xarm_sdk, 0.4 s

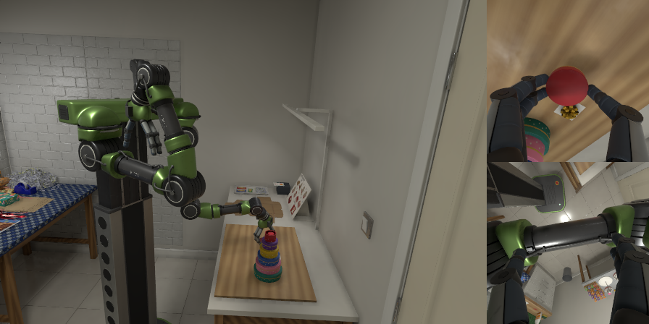R 272 -205 1519, 0 0 -100, 100 0 0, 126, tips 0 -75 146, 12 74 147, -12 74 147. L 402 518 870, 1 1 -100, 51 86 2, 55, tips 0 36 145, 12 -36 146, -12 -36 147. Base. Camera 1042 -834 1742, -49 83 -27, 85 52 4
right.set_servo_cartesian([271.6, -205.0, 1519.3, -179.9, 0.1, 90.0])
right.set_gripper_position(850)
right.move_thumb(0.0, -74.8, 145.6)
right.move_index(11.5, 73.6, 146.7)
right.move_middle(-11.5, 73.6, 146.7)
left.set_servo_cartesian([402.0, 518.4, 869.9, 179.0, 0.4, 149.6])
left.set_gripper_position(369)
left.move_thumb(0.0, 35.9, 144.9)
left.move_index(11.5, -36.1, 146.2)
left.move_middle(-11.5, -35.6, 146.5)
base.move(0.0, 0.0, 0.0)

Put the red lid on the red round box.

right.set_servo_cartesian([271.6, -205.2, 1519.3, -179.9, 0.0, 90.0])
left.set_servo_cartesian([436.0, 462.3, 981.7, 176.5, 0.1, 146.3])
left.set_gripper_position(268)
left.move_thumb(0.0, 27.7, 143.5)
left.move_index(11.5, -28.2, 145.2)
left.move_middle(-11.5, -27.8, 145.5)
base.move(0.0, 0.1, 0.0)
